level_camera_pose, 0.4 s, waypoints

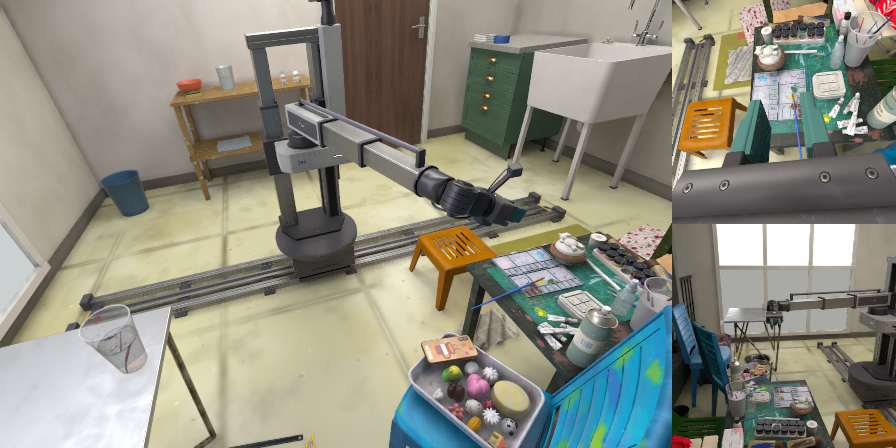R 405 466 694, 87 42 27, 30 -1 -96, 31. Base. Camera 797, -4 56 83, 100 8 0
R601616423587542527530499404031 B500500500

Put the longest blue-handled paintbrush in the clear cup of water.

R601643423586544526530499404031
